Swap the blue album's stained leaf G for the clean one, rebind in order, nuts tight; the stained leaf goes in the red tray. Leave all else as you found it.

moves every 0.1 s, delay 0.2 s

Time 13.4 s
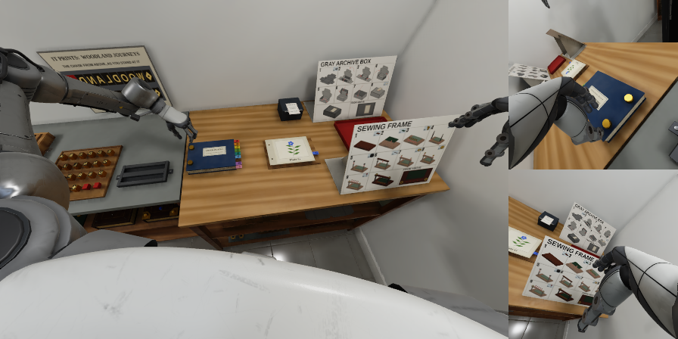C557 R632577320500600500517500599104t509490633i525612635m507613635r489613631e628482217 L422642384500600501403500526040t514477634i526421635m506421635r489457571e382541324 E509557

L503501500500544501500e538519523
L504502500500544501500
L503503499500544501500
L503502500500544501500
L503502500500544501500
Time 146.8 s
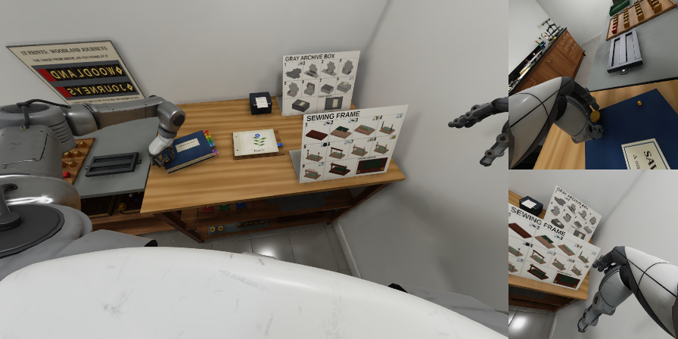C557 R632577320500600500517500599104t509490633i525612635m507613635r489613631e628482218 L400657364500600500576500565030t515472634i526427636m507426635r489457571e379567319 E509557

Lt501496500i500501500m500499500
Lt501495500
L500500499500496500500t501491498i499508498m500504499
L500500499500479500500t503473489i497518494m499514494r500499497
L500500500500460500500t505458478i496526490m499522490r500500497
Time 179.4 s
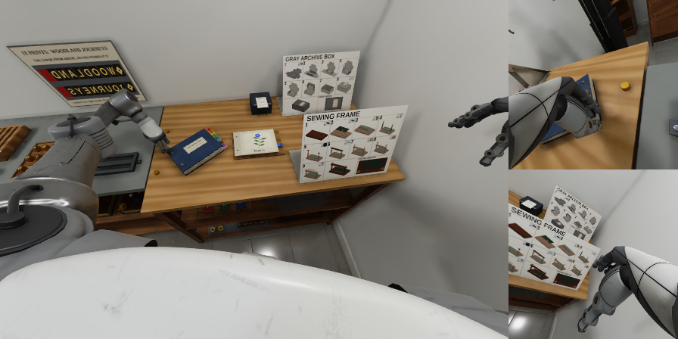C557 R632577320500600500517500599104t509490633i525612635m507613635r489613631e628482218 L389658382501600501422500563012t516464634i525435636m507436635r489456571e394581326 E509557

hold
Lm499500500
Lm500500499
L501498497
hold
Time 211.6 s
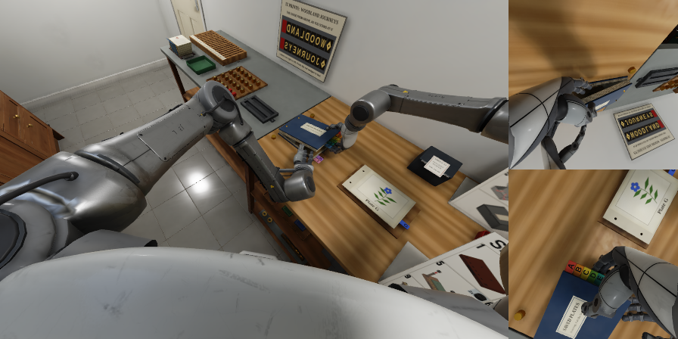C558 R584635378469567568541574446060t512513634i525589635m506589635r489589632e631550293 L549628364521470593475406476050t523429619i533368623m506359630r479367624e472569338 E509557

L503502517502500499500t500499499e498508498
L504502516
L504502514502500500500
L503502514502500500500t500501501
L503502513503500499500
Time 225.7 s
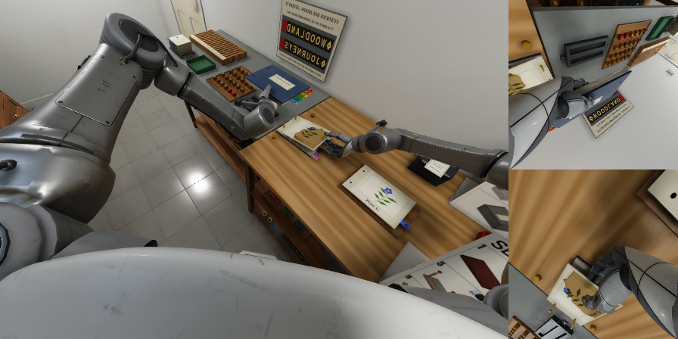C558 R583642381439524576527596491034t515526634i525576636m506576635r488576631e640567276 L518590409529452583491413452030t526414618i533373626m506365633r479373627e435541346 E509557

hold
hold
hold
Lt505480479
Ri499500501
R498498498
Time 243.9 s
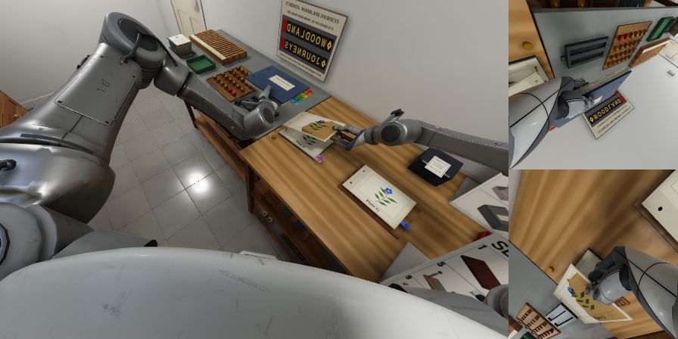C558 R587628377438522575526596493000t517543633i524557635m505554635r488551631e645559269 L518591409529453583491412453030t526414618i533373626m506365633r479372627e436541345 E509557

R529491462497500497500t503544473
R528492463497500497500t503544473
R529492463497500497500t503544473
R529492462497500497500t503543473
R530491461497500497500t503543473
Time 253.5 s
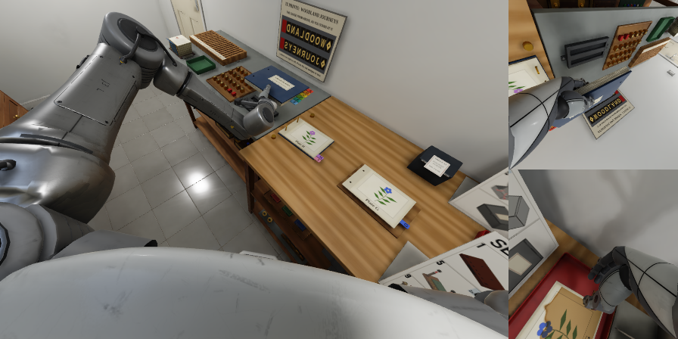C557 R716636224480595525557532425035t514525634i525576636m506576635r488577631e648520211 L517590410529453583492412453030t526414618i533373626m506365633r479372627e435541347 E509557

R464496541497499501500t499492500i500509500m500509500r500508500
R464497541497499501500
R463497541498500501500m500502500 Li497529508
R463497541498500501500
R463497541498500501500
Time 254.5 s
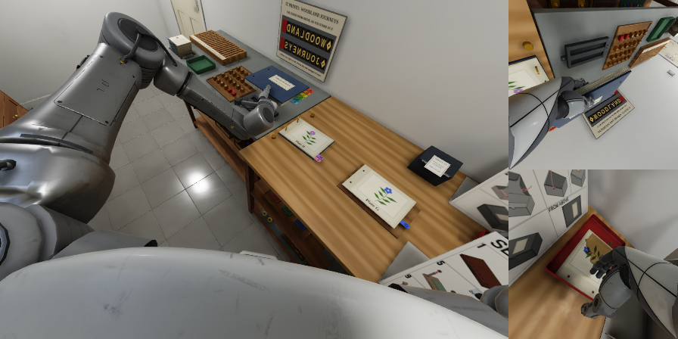C557 R678633269479596516557525422063t512511634i525591636m506591635r488591631e650522219 L517590410529453583492412453030t526414618i533373626m506365633r479372627e435541346 E509557

R463497540498500501500
R463496540498500501500
R463497540497500501500
R464497540
R464497540498500501500
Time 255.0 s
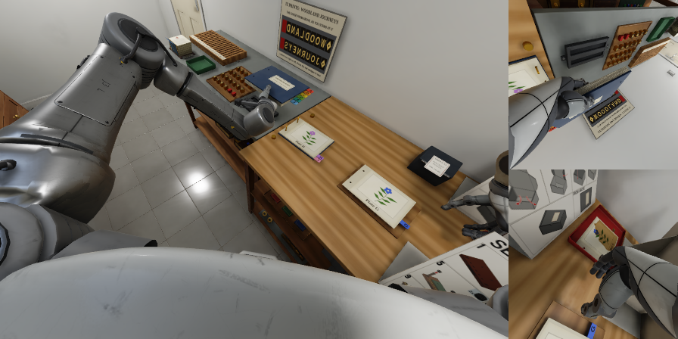C558 R658632291478597512557523421063t512511634i525591636m506591635r488591631e653529234 L517590410529453583492412453030t526414618i533373626m506365633r479373627e435541346 E509557

R463497540498500501500
R463497540498500500500
R463497540498499500500
R463497540497499501500e483514550 Lr501504501
R464497540498500501500e480511549
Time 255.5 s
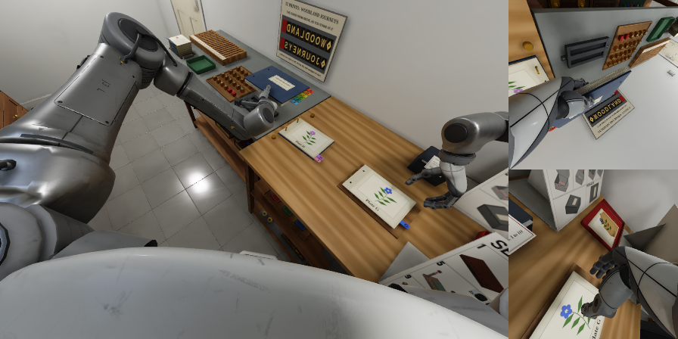C558 R637631316477597506557519420063t512511634i525591636m506591635r488591631e649539261 L517590409529453583492412453030t526414618i533373626m506365633r479373627e435541346 E509557

R464496540498500500500e478512546
R463496539498500500500e475514546
R463496540498500500500 Li498529508r500503502
R465499538498500500500
R474508528
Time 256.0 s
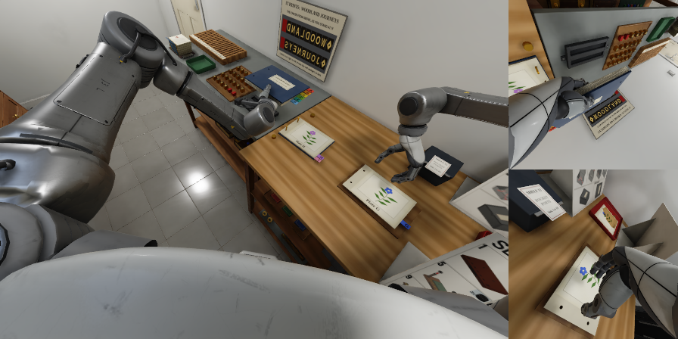C558 R620630336476597501557515419063t512511634i525591636m506591635r488591631e640543281 L517590409529453583492412453030t526414618i533373626m506365633r479373627e435541346 E509557

R483515516
R492511506
hold
hold
R500498498500500500500
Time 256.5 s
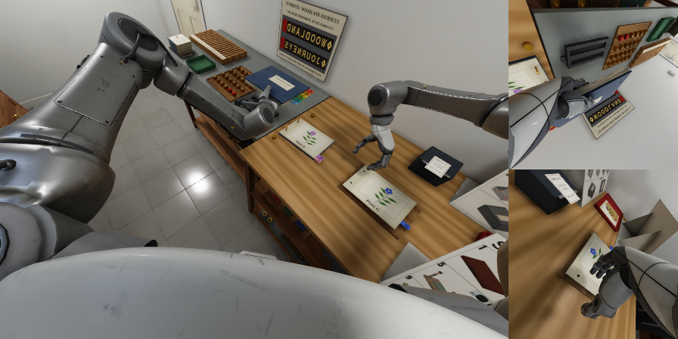C558 R608635349476597499557513419063t512511634i525591636m506591635r488591631e629550295 L518590409529453583492412453030t526414618i533373626m506365633r479372627e435541346 E509557

Lt506479477
Lr500504502
hold
hold
hold
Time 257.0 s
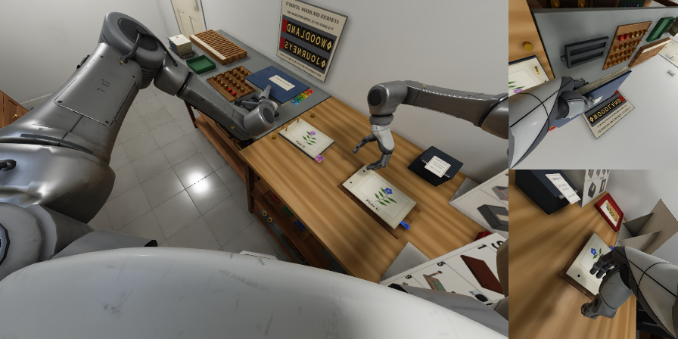C558 R609635349475597499557513419063t512511634i525591636m506591635r488591631e629550295 L518590409529453583491412453030t526414618i533373626m506365633r479372627e435541346 E509557

hold
hold
R500508500
R500518502
R499522502
R499519502
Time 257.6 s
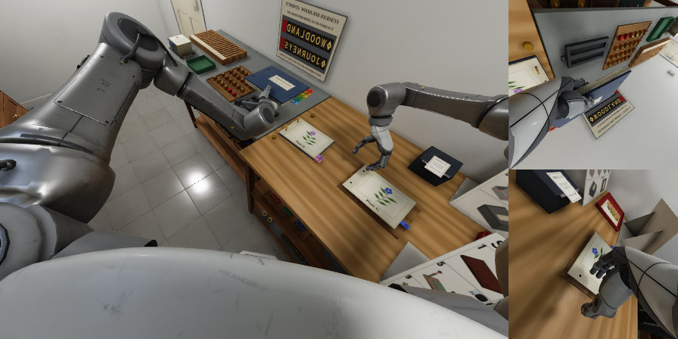C558 R609637350475597499557513419063t512511634i525591636m506591635r488591631e629551295 L518590409529453583491412453030t526414618i533373626m506365633r479372627e435541346 E509557

R499514501 Lt505479478
R498510499
R498507498
R499506500
R497505505
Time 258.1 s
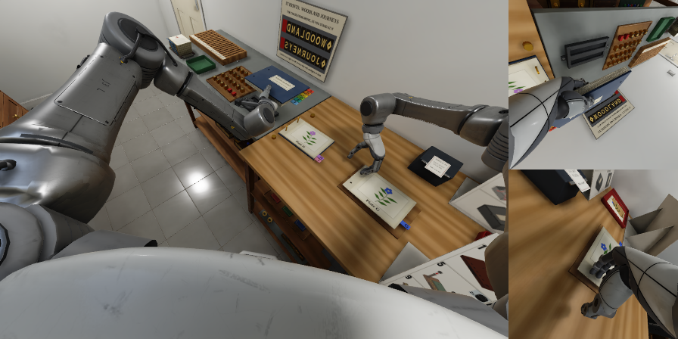C558 R609647351475597499557513419063t512511634i525591636m506591635r488591631e626557297 L518590409529453583492412453030t526414618i533373626m506365633r479372627e435541346 E509557

R494505510
R493503514 Lr500504501
R493503515i501499500
R492504515501500501500
R492503515
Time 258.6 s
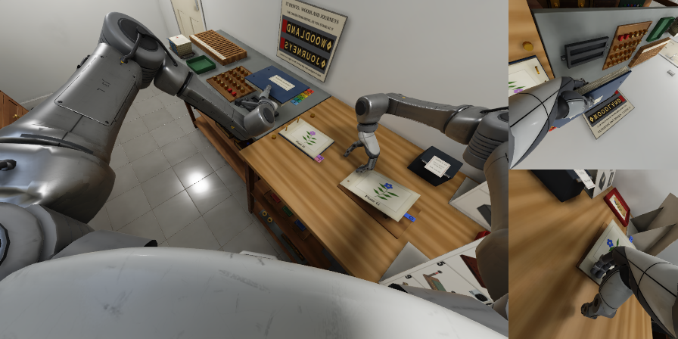C558 R607649356476597498557513419064t512511634i524592635m506591635r488591631e622560301 L518590409529453583491412453030t526414618i533373626m506365633r479373627e436541346 E509557

R493502514i501499500
R493501514
R493501513i501499500 Lr500503502
R493500514
R493500514i501498500
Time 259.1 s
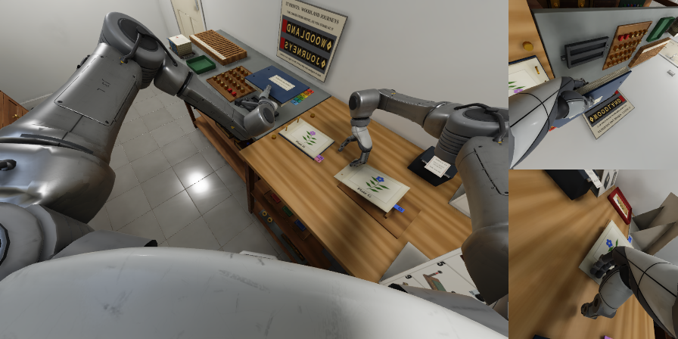C558 R604650365475597498557513419064t512511634i525592635m506591635r488591631e613563308 L518590409529453583491412453030t526414618i533373626m506365633r479373627e436541346 E509557

R493499513
R496490506i501497500
R499479498
R502472492i499500500
R504471487501500500500 Lr501504502
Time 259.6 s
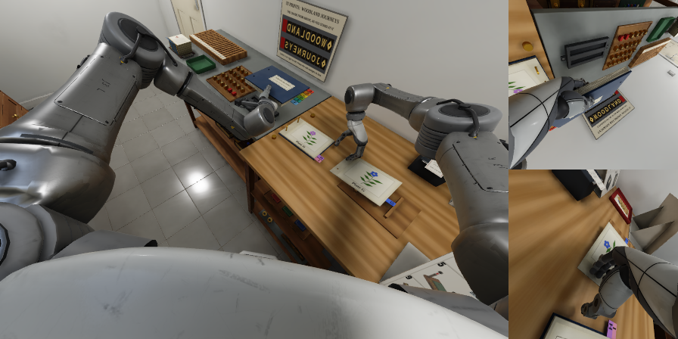C558 R602648370475597499557514419063t512511634i526590635m506591635r488591631e605564312 L518591409529453583491412453030t526414618i533373626m506365633r479372627e436541345 E509557

R510477478504500501500
R516486469506500501500i500501500
R521491462508501502500 Lr500504502
R523494459509501502500
R524495458509501502500 Li497529508
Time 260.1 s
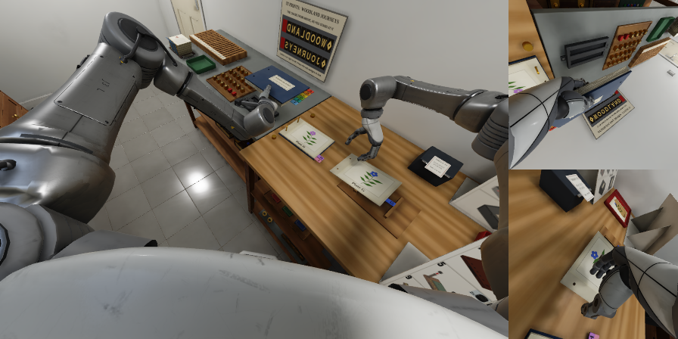C558 R607637360475597506557520420063t512511634i525590635m506591635r488591631e621554302 L518590409529453583491412453030t526414618i533373626m506365633r479372627e436541346 E509557

R524495457509501502500
R523495459509501502500
R522495459509501502500
R523495459509501502500
R523495458509501502500
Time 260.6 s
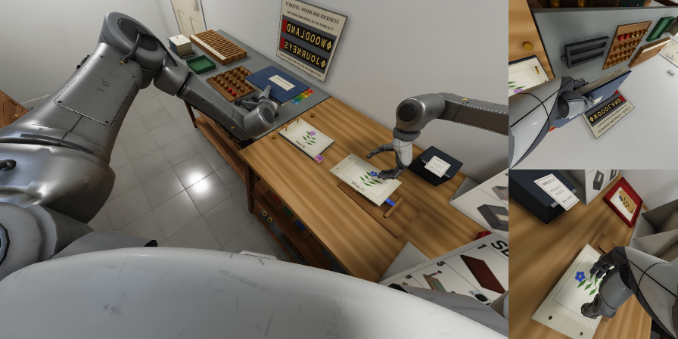C558 R621635337472592526554538425063t512511634i525591635m506591635r488591631e646544270 L518590409529453583491412453030t526414618i533373626m506365633r479373627e435541346 E509557

R523495459509500502500
R521495462509500501500
R513496476505501501500
R503497491
hold
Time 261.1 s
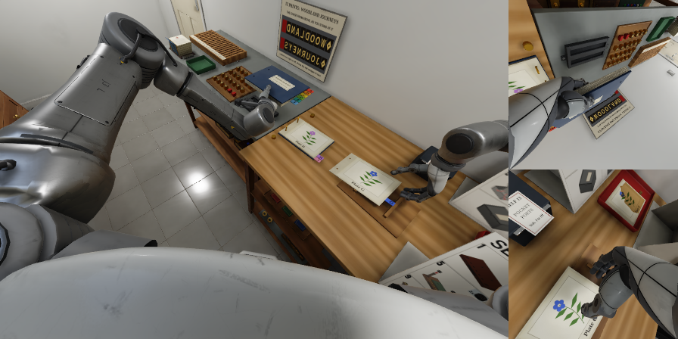C557 R632633320470587540552550431063t512511634i525591635m506591635r488591631e652536247 L517590409529453583492412453030t526414618i533373626m506365633r479373627e435541346 E509557

hold
R499499499
hold
hold
hold
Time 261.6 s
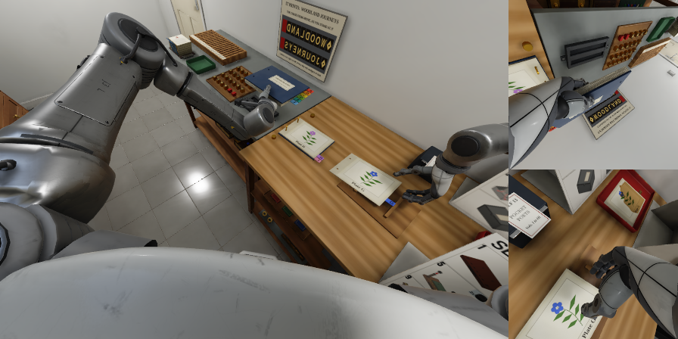C558 R632633319470587540552550431063t512511634i525591635m506591635r488591631e653535244 L517591409529453583492412453030t526414618i533373626m506365633r479373627e435541346 E509557

Lr500503502
hold
Li498529508
hold
R499501498t500502500i500498500m500498500r500498500 Lr501504501
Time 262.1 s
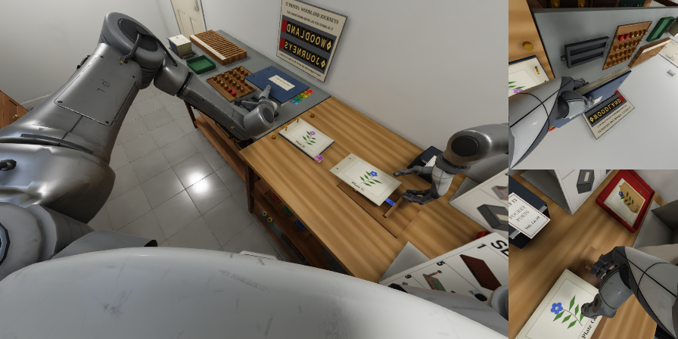C558 R632633319470587540552550430063t512511634i525591635m506591635r488591631e653535244 L517590409529453583492412453030t526414618i533373626m506365633r479372628e435541346 E509557

R499508497501500500500t501505500i500494500m500495500r500494500
R500516497t501508500i500491500m500491500r500491500
R499519498502500500500t502510500i500489500m500489500r500490500e499508509
R498520499t501506500i500494500m500493500r500495500
R497518501502500501500t501513498i499493499m500497499r500495500
R497516501503500502500t500499500i500499500m500499500r500499500
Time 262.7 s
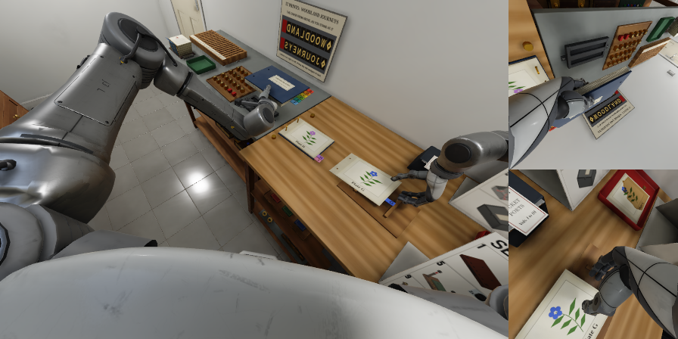C558 R632640319469586541552551431044t514520634i525580635m506580635r488581631e653538246 L517590409529453583492412453030t526414618i533373626m506365633r479372627e435541346 E509557

R496511503505500503500t500500501i500497500m500497500r500497500
R493506506506500505500t500502500m500499500
R492503508508500506500t502525493i499487497m500495498 Lr500503502
R492500508509500506500t505543483i498477493m500489497
R494495505510500505500t504536485m500489497
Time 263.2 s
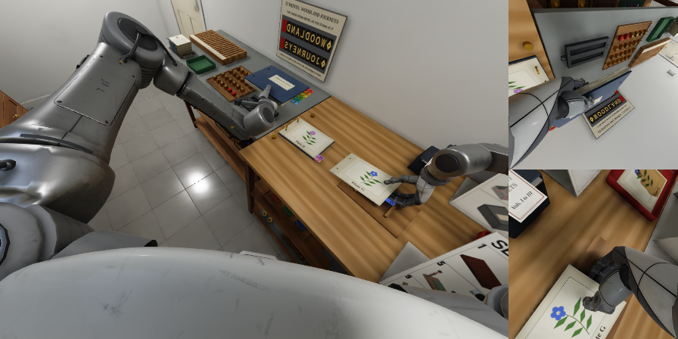C558 R630647322464580548548560436034t515526634i525575635m506577635r488577631e653542246 L517590409529453583491412453030t526414618i533373626m506365633r479372627e435541346 E509557

R495491502511499504500t496480506i501512503m500504502 Lt506479477
R497488498512499504500t494469508i501514503
R498487496513499504500t493464508i502515503m500508503
R500489495514499505500t498487502 Lr500504501
R500492495515499506500t500501500i500499500
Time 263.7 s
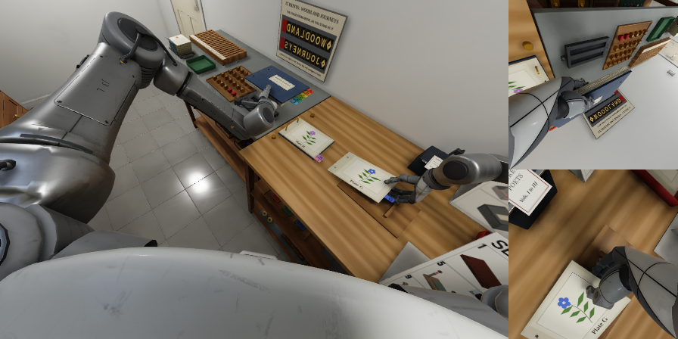C558 R628644325458567560543574448023t516535633i524573635m506574634r488577631e654540240 L517590409529453583491412453030t526414618i533373626m506365633r479372627e435541346 E509557

R500494495516499506500t501507500i499496500m500499500
R500495495516498507500t501505500
R502497496515497507500
R506500496513497505500
R505501496508499503500i500499499 Lt505479478r500504502
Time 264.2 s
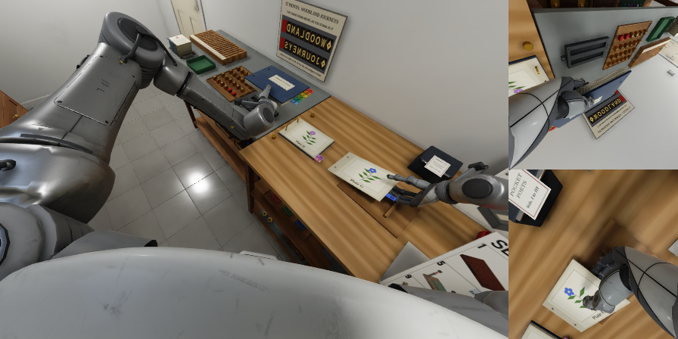C558 R628639324450544575535589471036t514525635i525577636m506576636r488577631e654538229 L517590409529453583491412453030t526414618i533373626m506365633r479372627e435541346 E509557

Ri500498499
hold
hold
hold
hold
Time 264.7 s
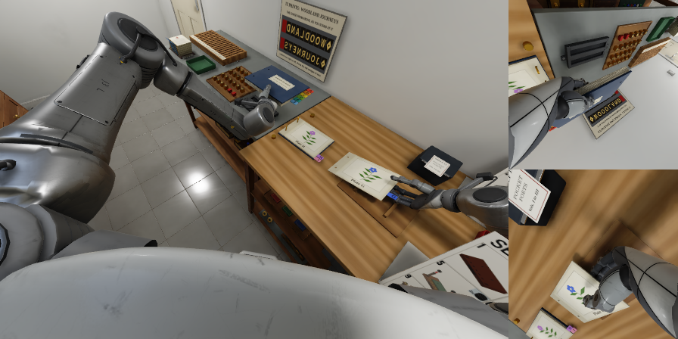C557 R629639323446532578531594483034t514526635i525576635m506576636r488577631e654543222 L517590410529453583492412453030t526414618i533373626m506365633r479372627e435541347 E509557

Rr500499500
Ri502490500m501489501r500490502
Ri504489500r500486499
Ri503489500m500488500r500485497 Lr500503503
Ri501490500m499491499r500486495
Ri498490500
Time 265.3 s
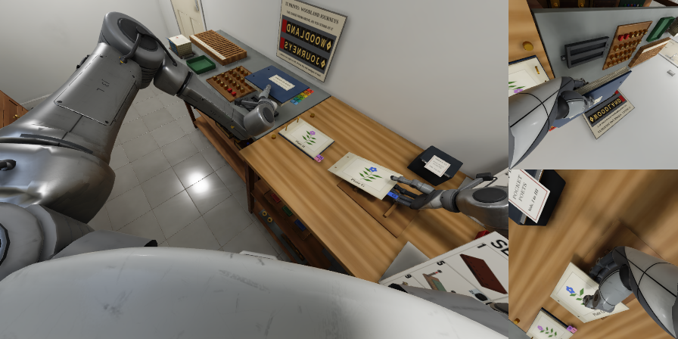C558 R629639323446532578531594483025t514526635i528567636m507566637r488566632e654543222 L517590410529453583492412453030t526414618i533373626m506365633r479372627e435541346 E509557

Ri496491499m500497499 Lr500504502
Ri494490497
Ri496493497 Lr500504501
Ri497499498
Ri499509501
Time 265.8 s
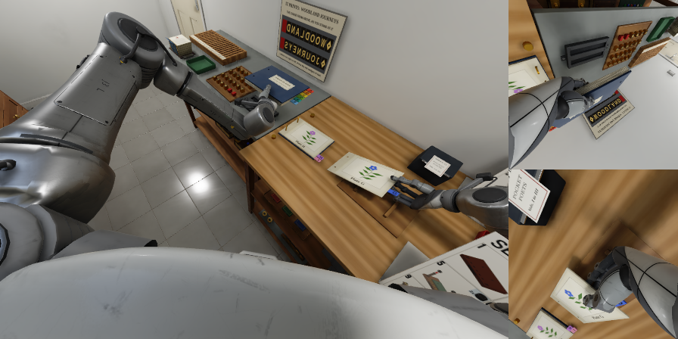C558 R629639323446532578531594483015t514526635i525555635m506559635r488555628e654543222 L517590410529453583492412453030t526415618i533373626m506365633r479372628e435541346 E509557

Ri500510501 Lr501504501
Ri504512502
Ri506509502
Rt501507500i502501501m500498500r500506504
Rt502510500i499495500m500496500r500502504 Li497528508
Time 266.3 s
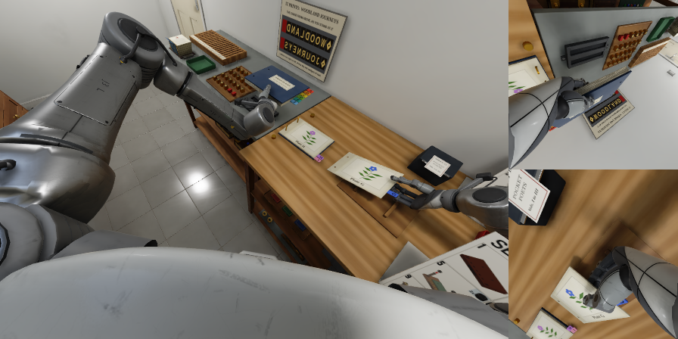C558 R629639323446532578531594483018t514526635i523562634m507559635r488555628e654543222 L517590410529453583492412453030t526414618i533373626m506365633r479372627e435541346 E509557

Rt502510500i498493500
Rt501508500i499494500m500501500r500497500
Rt501507500i500494500m500502500
Rt501506500i500494500
Rt501506500 Lr500504502
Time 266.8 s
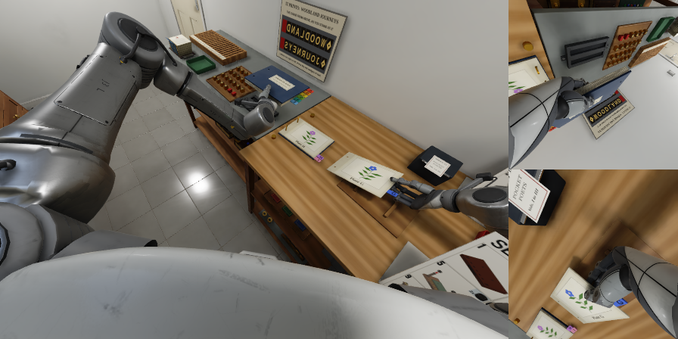C558 R629639323446532578531594483006t516537635i525560636m507556636r488557631e654543222 L517590410529453583492412453030t526414618i533373626m506365633r479373627e435541346 E509557

Rt501510497i499493497m500497499r500498500
Rt503529487i496482492m499491496r500495500
Rt506544474i494473485m499486493r501494497
Rt507547469i493470482m499486492r501492496 Li498529508
R499497499t507547469i493468482m499486492r501492496
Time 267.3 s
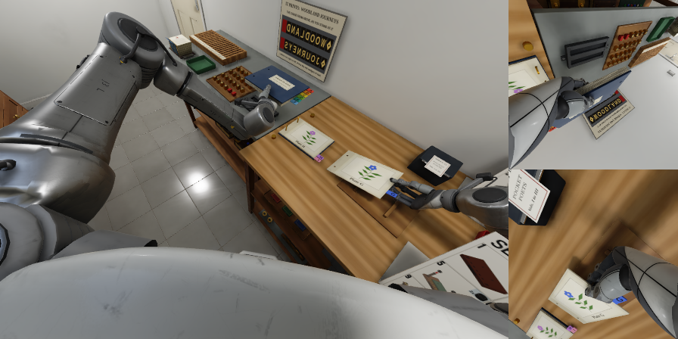C558 R629639323446532578531594483000t517542635i525557636m507556635r488555631e654543222 L517590410529453583492412453030t526414618i532373626m506365633r479373627e435541346 E509557

R499490499502500500500t507547469r500494497
R499482499503500501500t507547469
R497479500503500502500t507547470
R495481503502499502500t507547470 Lr501503502
R492484508t507547470
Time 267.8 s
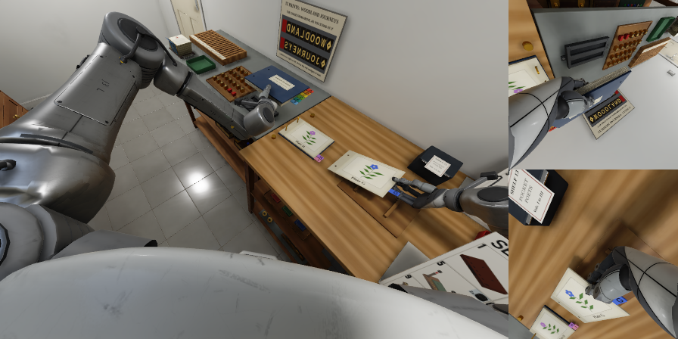C558 R629636323446530579530594485000t517544634i525557636m505555635r489554631e654541220 L517590410529453583492412453030t526414618i533373626m506365633r479373627e435541346 E509557

R488488514501499501500t507547470
R484492520501499501500t507547470e502503519
R481494524500499501500t506547470
R480494526500499501500t506547470 Lt506479477
R479495525500499501500t506547470
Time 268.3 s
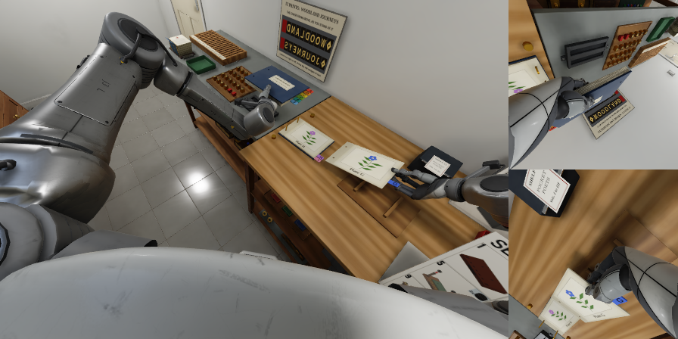C558 R624629331444527578528595487000t517544634i525557636m505555635r489554631e654540227 L517591410529453583492412453030t526414618i533373626m506365633r479372627e435541346 E509557

R480495525499498501500t506547470
R480495525t506547470 Lr500504501
R479495525499499500500t506547470
R479495526499499500500t506547470
R480495526499499501500t506547470
